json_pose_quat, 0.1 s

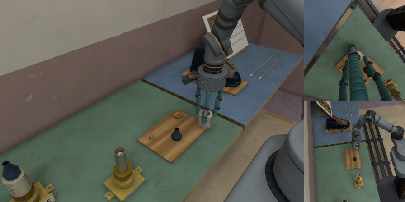R 423 -332 62, 0 0 -100, -100 9 0, 62. Camera 110 302 620, 56 -59 -58, -74 -68 -2
{"arm": {"position": [0.423, -0.332, 0.062], "rotation": [0.000, -0.674, 0.738, 0.000], "gripper": 0.062}}

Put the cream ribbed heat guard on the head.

{"arm": {"position": [0.423, -0.332, 0.042], "rotation": [0.001, -0.674, 0.738, -0.002]}}
